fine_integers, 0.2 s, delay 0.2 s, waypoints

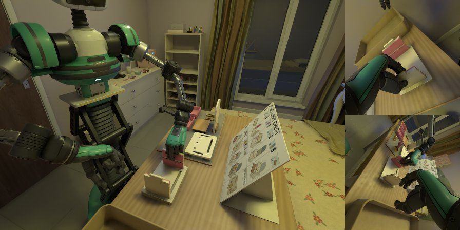R 476 -245 187, 40 11 -91, -11 99 7, 40, tips 15 19 124, 24 74 125, 6 74 125, -10 40 66, -22 39 60. L 486 34 81, 0 -1 -100, -28 96 -1, 5, tips 13 -36 124, 24 -56 126, 7 -56 124, -10 -43 56, -22 -41 51. Base. Camera 840 -406 575, -55 69 -46, 78 62 -1
47598,-24482,18686,-1375,27183,1239,4024,1490,1916,12423,2356,7437,12547,606,7442,12521,-967,3998,6620,-2155,3914,5957,48604,3415,8060,-4426,31099,-138,516,1285,-3580,12357,2366,-5578,12599,672,-5616,12438,-1007,-4316,5581,-2183,-4138,5072,0,0,0

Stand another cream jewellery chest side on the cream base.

47744,-24457,18660,-1354,27193,1293,3998,1532,1925,12406,2375,7401,12565,606,7429,12541,-970,3996,6678,-2068,3888,5923,48537,3456,7816,-4435,31192,66,0,1924,-7439,10268,1901,-3385,11577,470,-3773,11479,-1019,-4342,5562,-2129,-4096,5161,37,8,-4
